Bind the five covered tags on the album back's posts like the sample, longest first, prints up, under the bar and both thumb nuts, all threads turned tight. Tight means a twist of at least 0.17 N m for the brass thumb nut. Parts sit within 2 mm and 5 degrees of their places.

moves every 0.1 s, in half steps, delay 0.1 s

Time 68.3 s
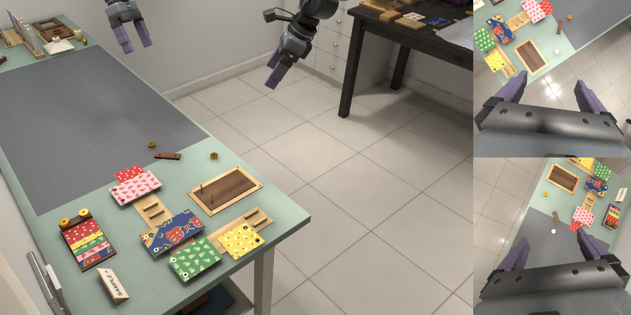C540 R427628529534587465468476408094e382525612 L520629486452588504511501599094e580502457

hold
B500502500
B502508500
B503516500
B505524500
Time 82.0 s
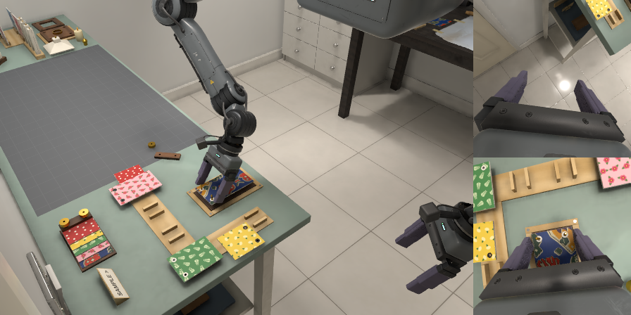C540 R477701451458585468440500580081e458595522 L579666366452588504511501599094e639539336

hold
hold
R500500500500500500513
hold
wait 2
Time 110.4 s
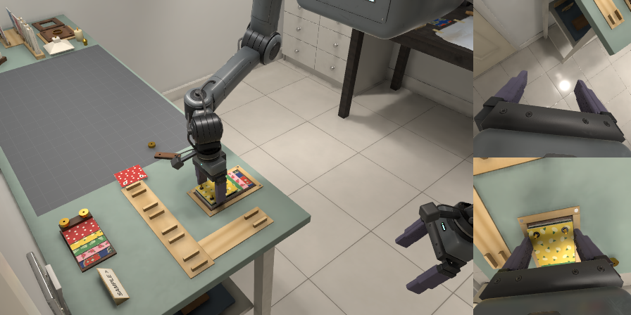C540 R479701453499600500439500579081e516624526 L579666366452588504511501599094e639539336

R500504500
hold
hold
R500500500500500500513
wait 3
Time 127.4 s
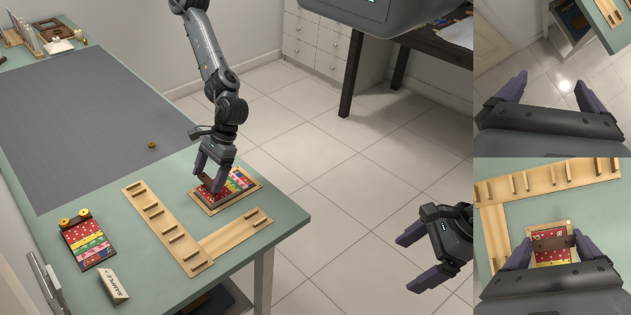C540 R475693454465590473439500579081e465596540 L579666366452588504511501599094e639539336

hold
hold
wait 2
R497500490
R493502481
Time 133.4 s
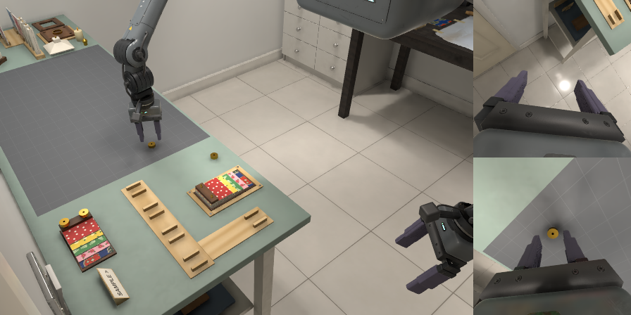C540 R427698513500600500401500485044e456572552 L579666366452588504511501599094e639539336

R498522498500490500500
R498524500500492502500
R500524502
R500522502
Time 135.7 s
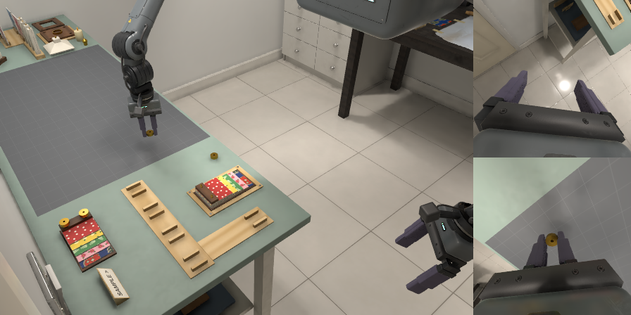C540 R428690511500600500403500475024e456569554 L579666366452588504511501599094e639539336

R564472418500460500500
R568480416500458498500
R566486414500458498500
R566492414500458500500
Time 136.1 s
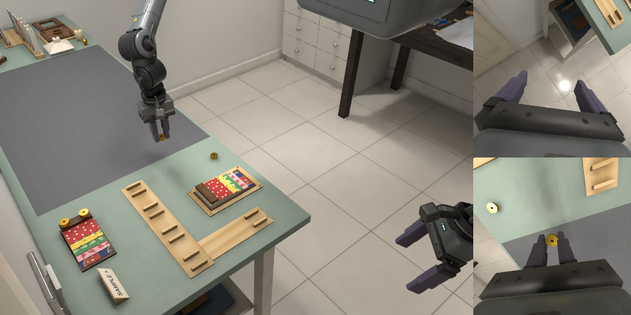C540 R441684493500600500415500447024e455568552 L579666366452588504511501599094e639539336

R566498414500458500500
R566504416500458500500
R566510416500458500500
R566516418500458500500e488536422
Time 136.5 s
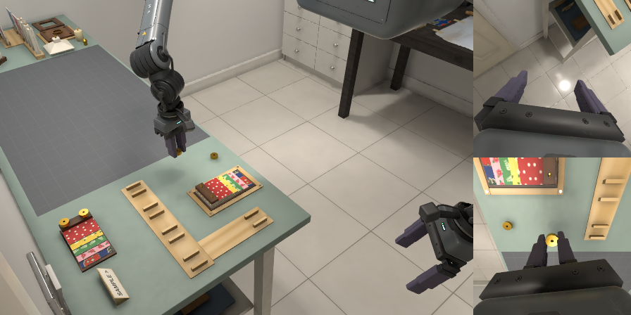C540 R454684477500600500433500425024e452576540 L579666366452588504511501599094e639539336

R559516423500462500500
R549514434500468500500
R536512457500476498500
R522510473500486500500
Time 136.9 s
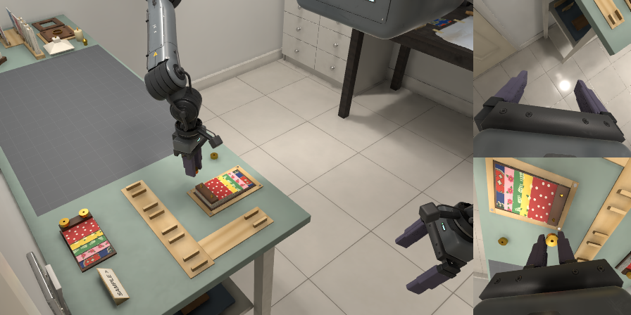C540 R467687460500600500458500409024e450583524 L579666366452588504511501599094e639539336

R508504489500494500500
R503502496
hold
hold
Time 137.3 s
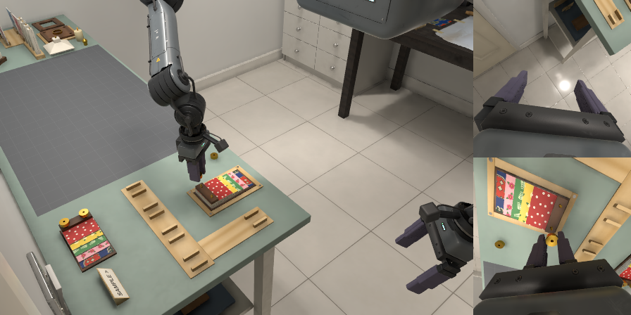C540 R470689457500600500464500407024e450585520 L579666366452588504511501599094e639539336

hold
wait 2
R502502500500504500500
R504506499500510500500
R504512499500516500500
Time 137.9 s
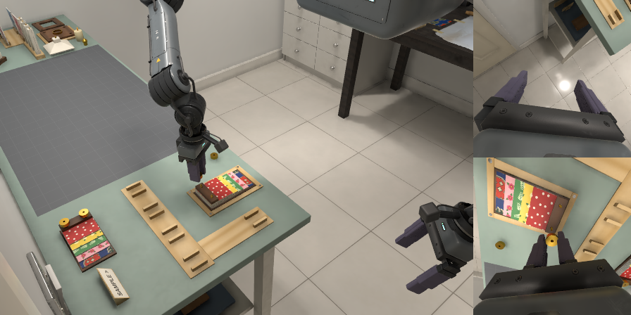C540 R470689457500600500462500408024e450585520 L579666366452588504511501599094e639539336

R506514497500520500500
R506512497500518500500
R504512499500514500500
R502514500500508500500
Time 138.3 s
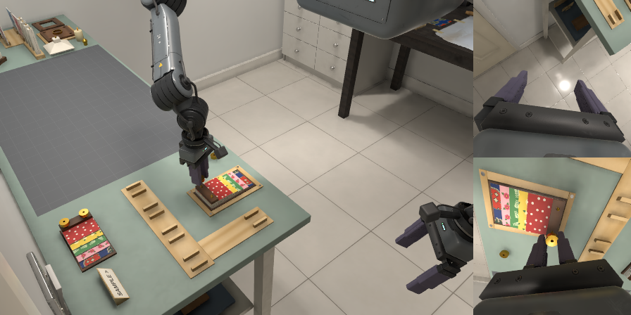C540 R472692456500600500450500413024e452588519 L579666366452588504511501599094e639539336

R500514500
R500512500
R500508500
R500506500
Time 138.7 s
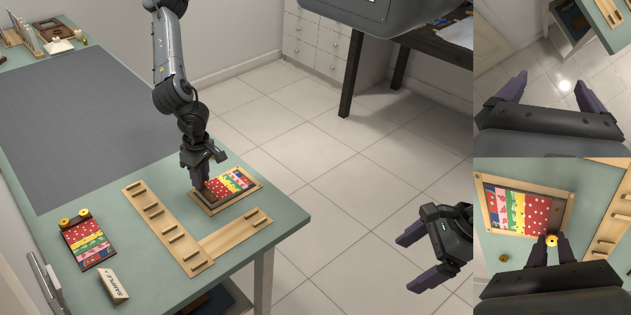C540 R472695456500600500448500415024e453589519 L579666366452588504511501599094e639539336

R500506500
R500508500
R500508500
hold
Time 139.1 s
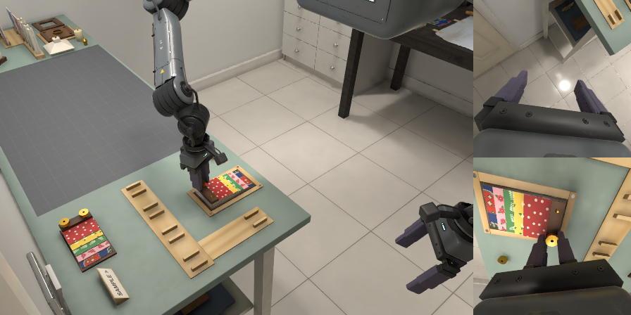C540 R472696456500600500448500415024e453590518 L579666366452588504511501599094e639539336

R500500500500502500500
hold
hold
R500500498500544500500
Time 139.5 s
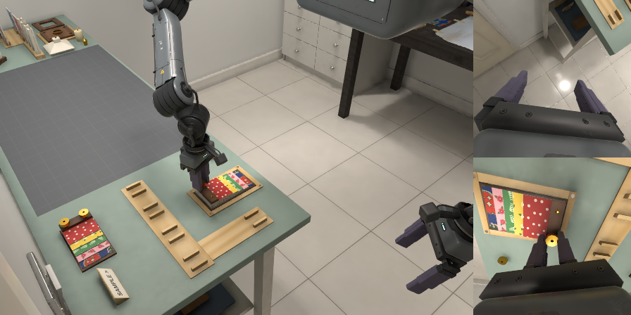C540 R472697456500600500447500415024e453590518 L579666366452588504511501599094e639539336

R500500498500586500500
R500502500500602500500
R500502500500602500500
R500500500500602502500
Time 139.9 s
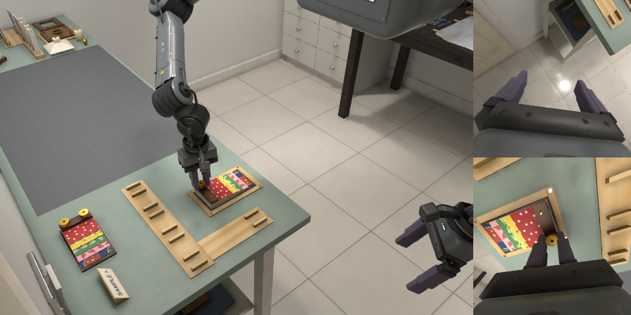C540 R472697456500600500408500461024e456593521 L579666366452588504511501599094e639539336

R500500500500604502500
R500502500500604500500
R500502500500602500500
R500500500500604502500
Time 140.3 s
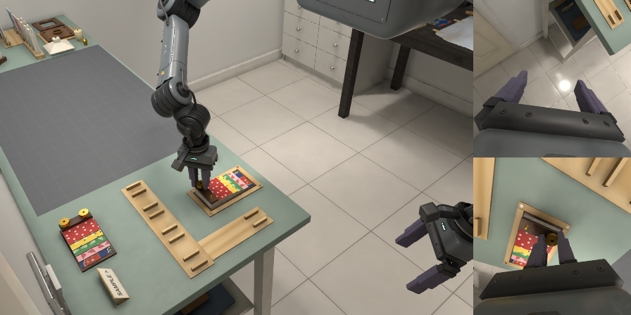C540 R472697456500600500407500537024e460597523 L579666366452588504511501599094e639539336

R500500500500604500500
R500502500500602500500
R500502500500602500500
R500500500500604500500
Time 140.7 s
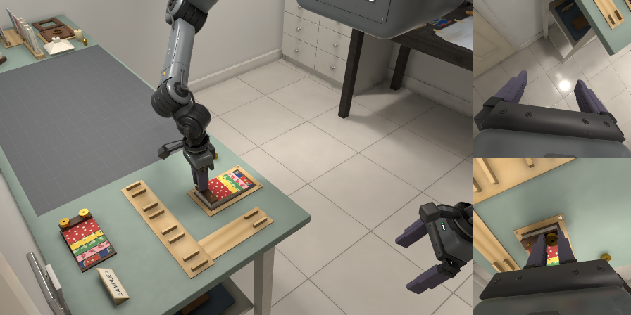C540 R472697456500600500461500592024e465601526 L579666366452588504511501599094e639539336

R500500500500604500500
R500502500500602500500
R500502500500602500500
R500500500500604500500
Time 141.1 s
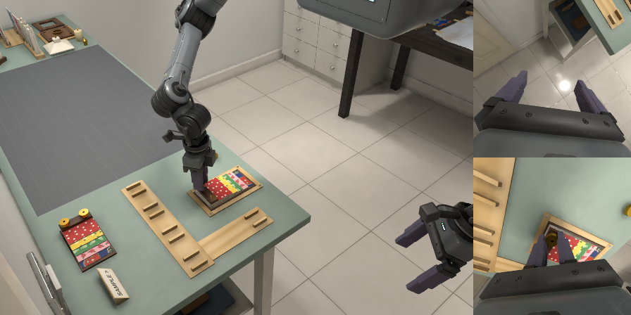C540 R472697456500600500537500593024e470606528 L579666366452588504511501599094e639539336

R502500500500604500500
R502502500500604500500
R500502500500604500500e542526500
R500502500500602500500
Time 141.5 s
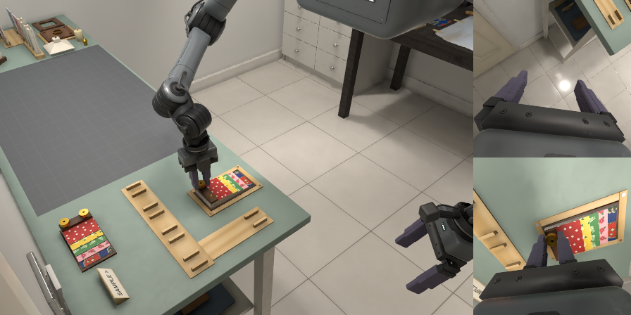C540 R472697456500600500588500548024e477610529 L579666366452588504511501599094e639539336

R500502500500602500500
R500500498500604500500
R502500498500604500500
R502502500500602500500
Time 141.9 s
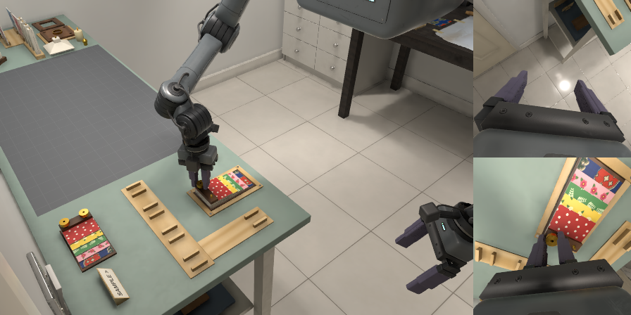C540 R472697456500600500593500462024e487616529 L579666366452588504511501599094e639539336

R500502500500602500500
R500500500500604500500
R500502500500596500510
R502502500500558500509
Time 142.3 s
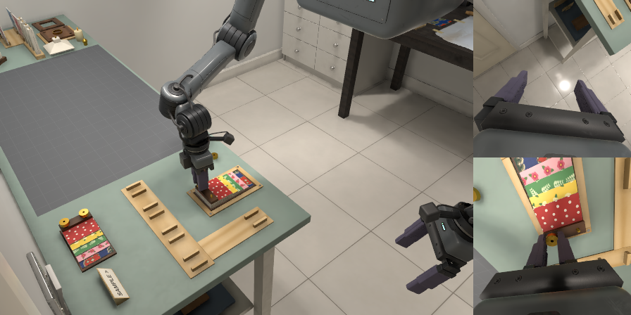C540 R472697456500600500539500408024e498621527 L579666366452588504511501599094e639539336

R502502500500520500500
hold
hold
R500500498
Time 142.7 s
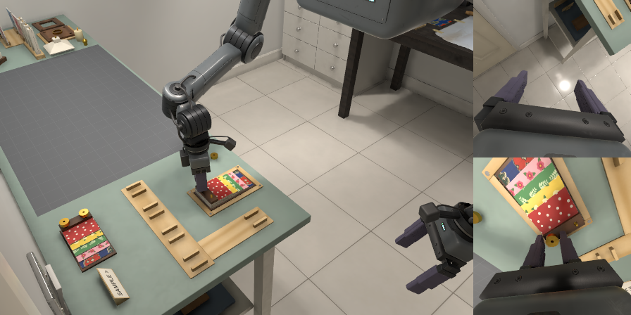C540 R472697456500600500523500403033e503622526 L579666366452588504511501599094e639539336

hold
hold
hold
R500500500500456500500
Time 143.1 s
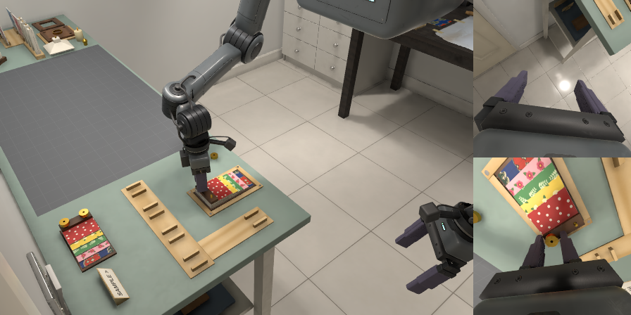C540 R472697456500600500523500403033e503622525 L579666366452588504511501599094e639539336

R500500500500414500500
R496498501500398500500
R500500500500396500500
R502500500500398500500
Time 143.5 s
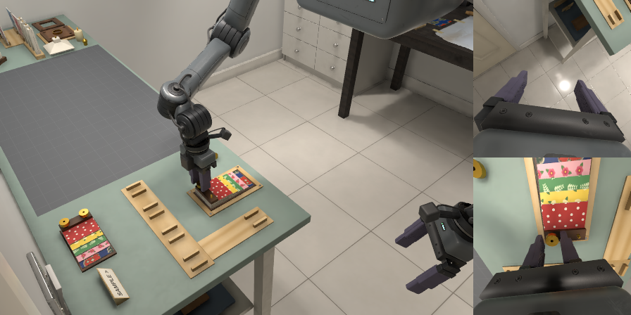C540 R471697456500600500575500434033e494619528 L579666366452588504511501599094e639539336

R500500500500398498500
R498500500500398498500
R498500500500398500500
R502500500500398500500
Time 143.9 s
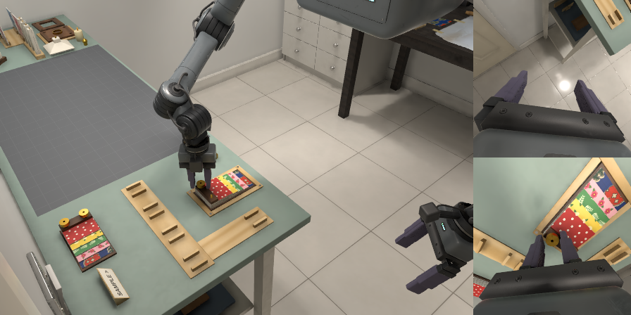C540 R472697456500600500600500506033e483614529 L579666366452588504511501599094e639539336

R502500500500396500500
R500498498500396500500
R498498500500398498500
R500500500500398498500
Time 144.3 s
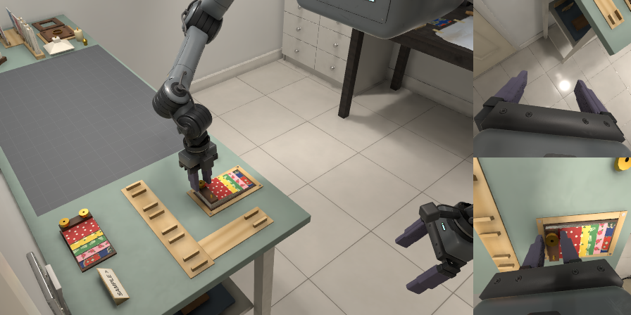C540 R472697456500600500566500575033e475609529 L579666366452588504511501599094e639539336

R500500500500398500500
R500500500500396500500
R500500500500396500500
R500500500500398500500
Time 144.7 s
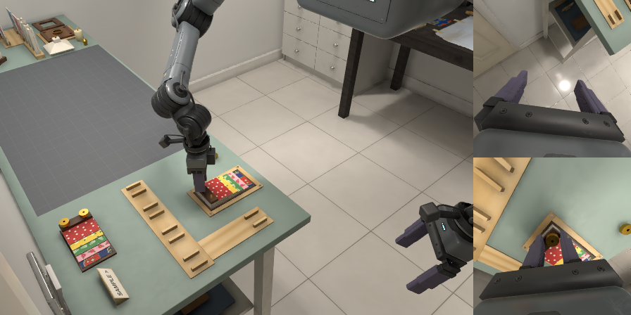C540 R472697456500600500493500600033e468604527 L579666366452588504511501599094e639539336

R500500500500398500500
R500498500500396498500
R498498500500396498500
R498500500500398500500
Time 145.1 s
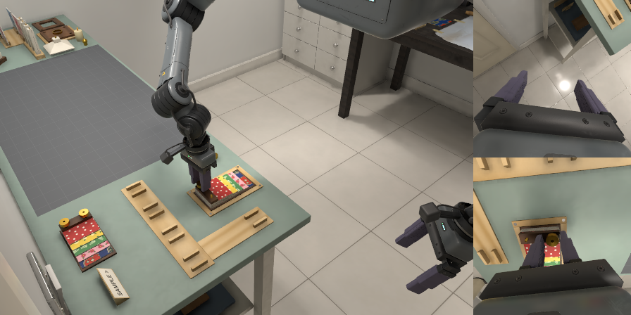C540 R472697456500600500425500566033e462599525 L579666366452588504511501599094e639539336

R500500500500398500500
R502500498500398500500
R500500498500396500500
R500500500500396498500
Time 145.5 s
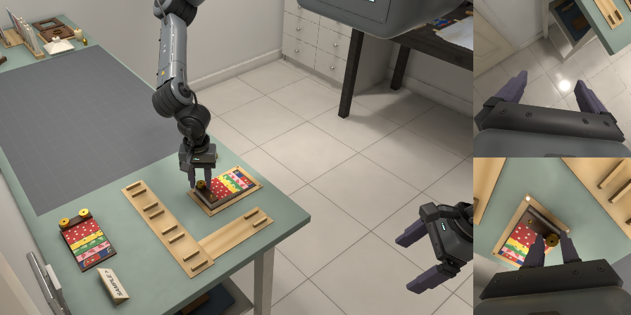C540 R472697456499600500400499504033e458595522 L579666366452588504511501599094e639539336

R500498500500398498500
R500498500500398500500
R500500500500404500500
R500500500500440498500
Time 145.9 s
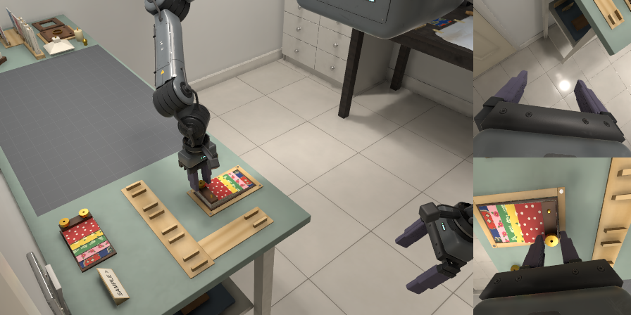C540 R472697456500600500427500432033e454591519 L579666366452588504511501599094e639539336

hold
R500500500500498500500
R502500500500500500481
hold
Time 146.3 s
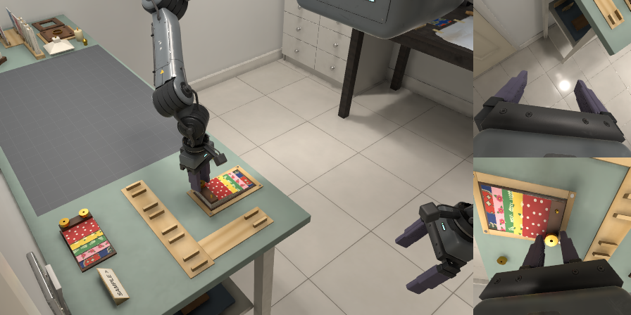C540 R471697456500600500447500415033e453589518 L579666366452588504511501599094e639539336

R500500500
hold
hold
hold
R500500500500508500500
